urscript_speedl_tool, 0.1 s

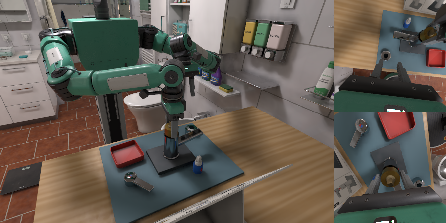R 17 386 552, 0 100 0, -27 0 96, 57. L 88 329 730, 15 92 -35, -92 0 -39, 40. Base. Camera 531, 0 49 87, 100 -1 0

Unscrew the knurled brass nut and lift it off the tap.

speedl(in_tool([0.000, 0.000, 0.000, 0.00, 0.00, 0.00]), a=5) # right
rq_move(123) # right
speedl(in_tool([0.000, 0.000, 0.000, 0.00, 0.00, 0.00]), a=5) # left
rq_move(162) # left
set_base([0.000, 0.000, 0.00])
